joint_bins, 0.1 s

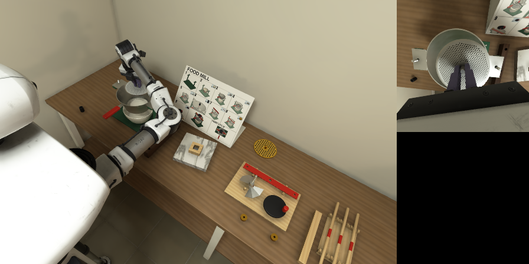R joints 8 88 -73 84 74 -99 -126, 777 319 1033, 22 6 -97, 30 -95 1, 11. Torso joints 677. Base. Camera 159 -396 1786, 56 31 -77, 56 -82 8

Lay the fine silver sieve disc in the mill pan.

126 125 126 126 126 130 127 0 128 128 128 128
